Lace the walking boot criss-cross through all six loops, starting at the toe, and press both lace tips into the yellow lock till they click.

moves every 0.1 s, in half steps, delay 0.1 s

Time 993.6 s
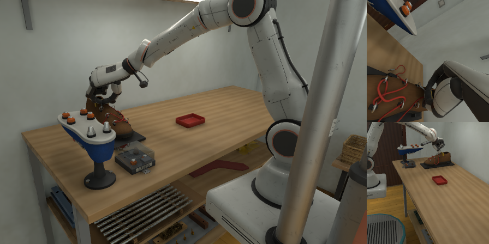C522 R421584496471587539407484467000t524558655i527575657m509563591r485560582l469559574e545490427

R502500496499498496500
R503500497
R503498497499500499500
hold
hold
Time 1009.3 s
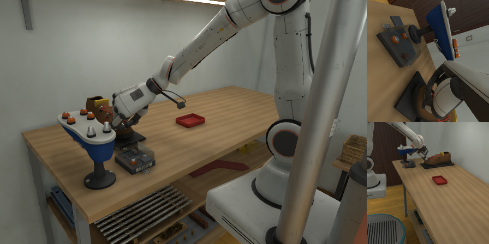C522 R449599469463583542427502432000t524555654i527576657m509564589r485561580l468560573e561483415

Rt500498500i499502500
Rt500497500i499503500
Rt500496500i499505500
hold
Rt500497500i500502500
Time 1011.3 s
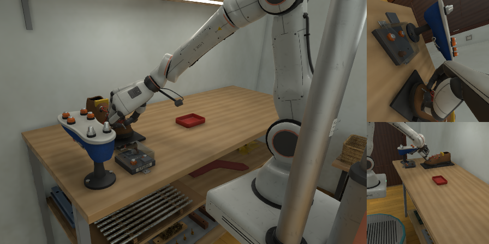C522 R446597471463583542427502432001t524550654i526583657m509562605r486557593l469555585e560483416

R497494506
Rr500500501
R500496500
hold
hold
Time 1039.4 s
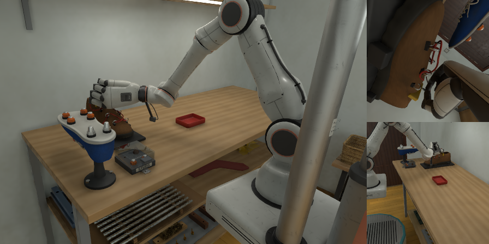C522 R416575498420500560440500420000t525555655i527575658m509562597r486557586l470557578e541496436

hold
Rt502512494i502489493m500500496r499501496l500501497
R501500499t502513493i502487492m500501496l500501497
Rr499501497
R501504499m500501498r500502498l500501499
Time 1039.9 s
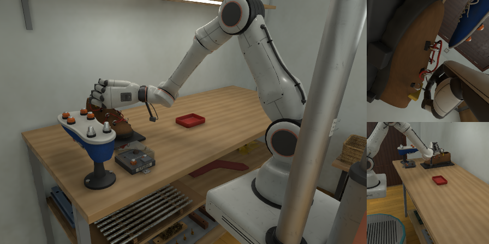C522 R415575498420500560440500420000t524555655i527575658m509563590r486558581l469559573e540496436

R503504497t502513493m500501499
R504506499
R504508499
R503510500
R503512500
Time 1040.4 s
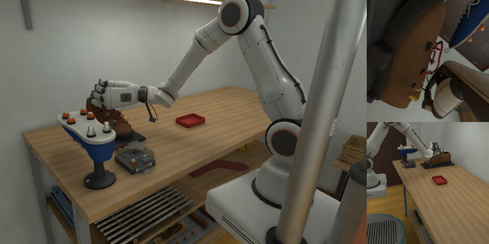C522 R415576498420500560440500420000t523556655i526575658m509564589r486560579l469560572e540496436

R504512499
R504512499
hold
hold
hold
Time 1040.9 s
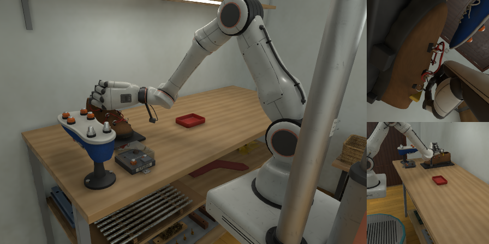C522 R415576498420500560440500420000t522556655i526575658m509564589r486560579l469560572e540496437

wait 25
R504512499
R504514499
R503516500
R503518500
R503516500
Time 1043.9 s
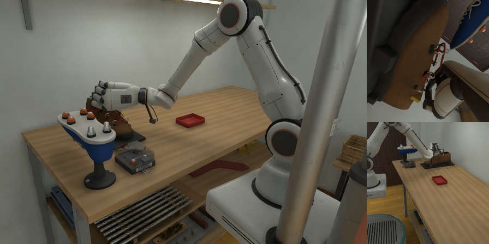C522 R415577497420500559441500420000t521556655i526575658m509564589r486560579l469560572e539497437

hold
R503514500
hold
hold
R503512500
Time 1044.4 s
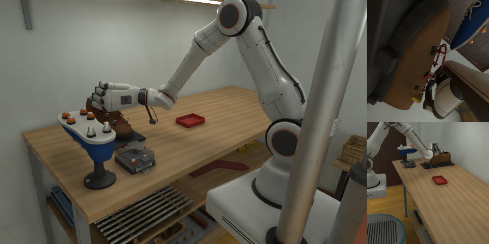C522 R416578497420500560440500420000t521556655i526575658m509564589r486560579l469560572e539497437

hold
hold
R503514500
R503516500
R503518500
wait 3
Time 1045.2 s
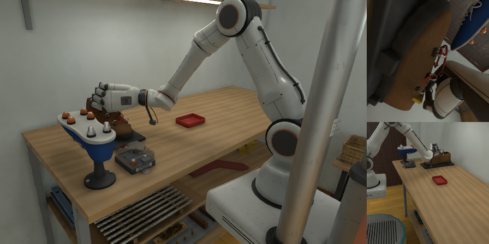C522 R416578497420500559441500420000t521556655i526575658m509564589r486560579l469560572e539497437

hold
R501508501
R501504501
R501498501
R501494501
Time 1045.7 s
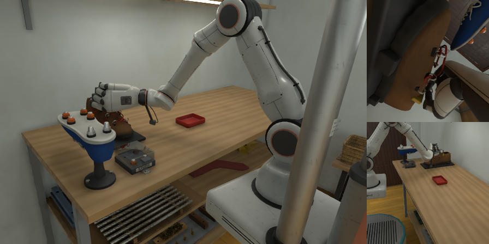C522 R416578497420501560440500420000t521556655i526575658m509564589r486560579l469560572e539497437

R501490501
R501488501
R501488501
R501488501
hold
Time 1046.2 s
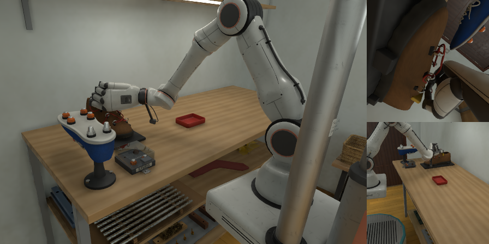C522 R416578497420501560440500420000t523556655i526575657m509564589r486560579l469560572e540496437

R501490501
hold
hold
hold
hold
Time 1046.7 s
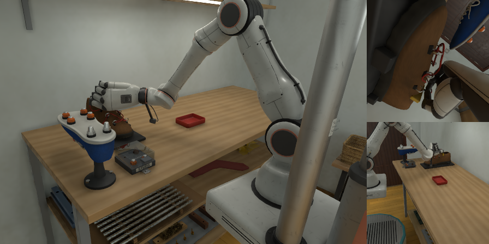C522 R416577497420500560440500420000t525556655i527575657m509564589r486560579l469560572e540496436

R501496501
R501498501
R503502500
Rr499501500
Rt501509496i502492495m500500503r500500502l501499502
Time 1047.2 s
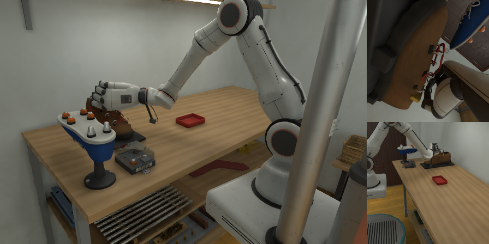C522 R416577497420500560440500420000t525556655i526575657m509564589r486560579l469560572e540496437

R501502501t500500498i500502498m500499506r500498509l501498504
Rt500494500i499508499m500496511r500498507l501497510
R501502499t500493500i498509500m500499512r500499505l500498505
Rm500500508r500497505l500499502
Ri500502500m500500503r500498505l500500502
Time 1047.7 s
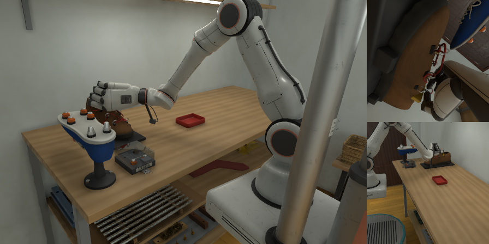C522 R415578498420500560440500420002t524550654i525585657m509562603r486557589l469556580e540497437

Rm499500502r500500503
Ri500499500r500501502l501500502
R507496496r500501502l501500502
R513494494
R516492491l500499501
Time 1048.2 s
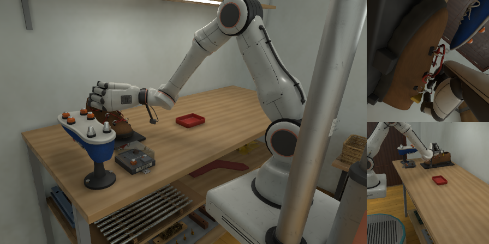C522 R417577497420500560440500420003t524549654i525585657m508561605r486557594l470556584e540496436

R513490491l500499501
R509494495
hold
hold
hold
R499496501
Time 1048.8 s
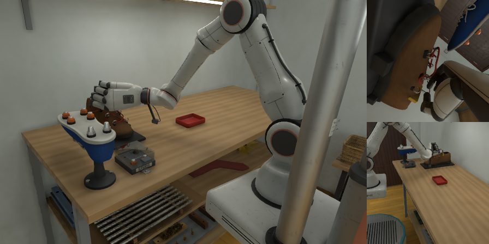C522 R418576496420500560440500420003t524549654i525585657m508561605r486557594l469555585e541495435

R494496505500498503500
R493498507
R494500505
R496496504
R497496503
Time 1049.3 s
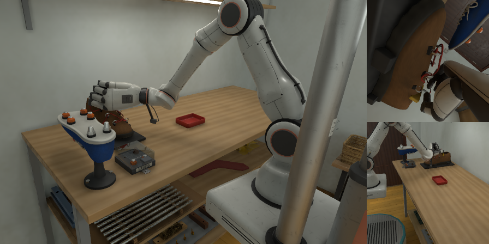C522 R416576497419499559441500419003t524549654i525585657m508561605r486557594l469555585e540497437

hold
hold
Rt500503500i500497500
Rt500505500i500495500
Ri501494499
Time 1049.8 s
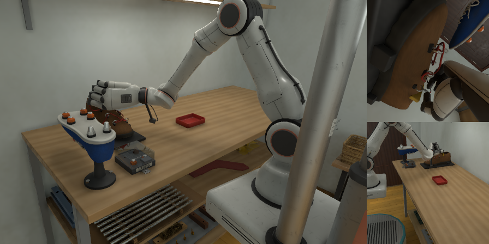C522 R415576497419499559441500419000t524551654i525583657m508561605r486557594l469555585e540497437

Rt500503500i501494499
Rt500503500i501494499
Rt500503500i500495500
Rt500499500i500495500
Rt500503498i500497498r500500499
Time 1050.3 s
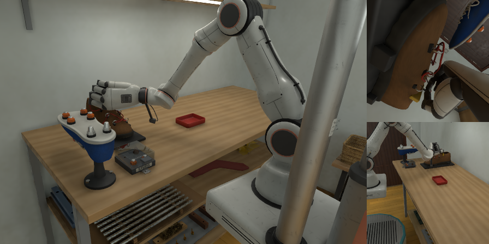C522 R416576497419499559441500419000t524555655i526576657m508561605r486557594l469555585e540497437

Rt501504498i501496497m500501498r500500498l501500498
Rm500501497r500500497l501501497
Rt501505498i501495498m500500497r500501496l501501497
Rt501506498m500500497l500501497
Ri501494497m500500496r500501497l500500497
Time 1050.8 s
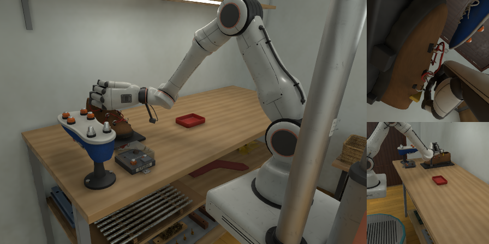C522 R415576497419499559441500419000t525555655i527575657m509562601r486558590l470556581e540497437

Rt501507497m500500496r500500496l500501497
R503502500i501493496m500500496r500500496l500501497
R503504500t501508496m500500496r499501496l500501497
R503508500t501509496i501492496m500500496r499501497l500501497
R501510499i502491495m500501497r500501497
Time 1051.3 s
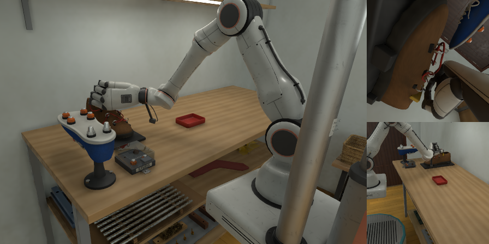C522 R416577497419499559441500419000t524555655i526575657m509562594r486559584l469558576e539497437

R501512499t502510495r500501498
R503512500i502490494r500501500
R503514500t503511495i502489494m500500501l501500501
R503514500i502488493
Rt505512495l501499501
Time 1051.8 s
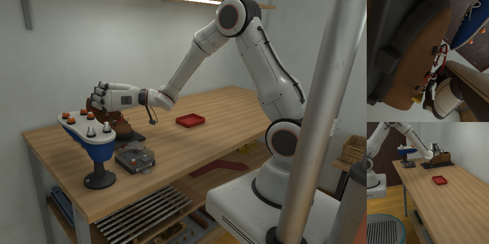C522 R415578497419499559441500419000t521556654i526576657m509563593r486560583l469558576e539498438

Rt505512494i503487492
Rt505513494
hold
Rt505514493i501486491l500500499
hold
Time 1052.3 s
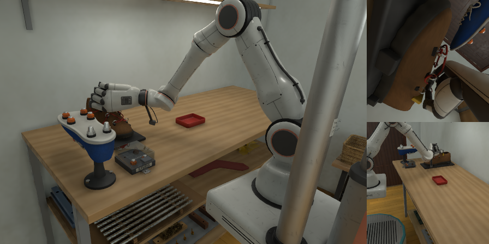C522 R415578497419499559441499419000t522557654i530575657m509563594r486560583l469558576e539498438

Rt504511494i499488493
hold
Rt503513493i498487492l501500500
hold
hold
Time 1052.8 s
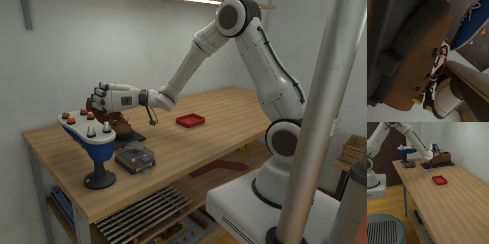C522 R416578497419499559441499419000t521557654i526576657m509563594r486560583l470558575e539498438

Rt505514493i503485491m500500499
R500504503
R500502503t505515492i503484490m500500498r500501498l500501499
R501504501m500500498r500501497l500501498
R503502503t503514493i500485491m500501498
R501500501t504509495i501490493m500500502r500499502l501499502
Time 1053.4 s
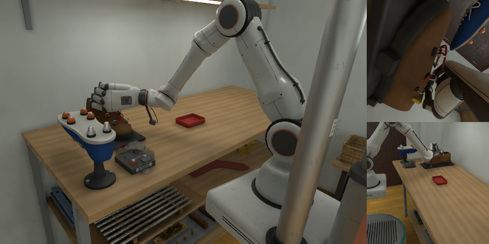C522 R416578497419500559441499419000t522557654i528575657m509563591r486561581l469559574e539497438

R501500501t503500498i499500497m500499508r500496505l501498505
Rt502494500i497507499m500500508r500497507l501498509
Rt502493501i498509500m500500509r500497506l500498507
Rt501493501i498509501m500499507r500500503l500499505
Rt500496501i498506501r500500503
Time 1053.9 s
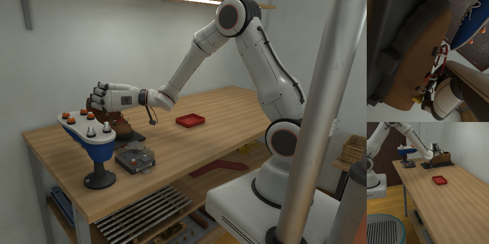C522 R415578497419500559441499419001t524551654i526583656m509563602r486556589l470555582e539498438

Rt500497501i499502500r500500503l501500502
Ri500499500m500500501r500500503
R507496499i500498500r500501502
R512496495
R513494491t500501500
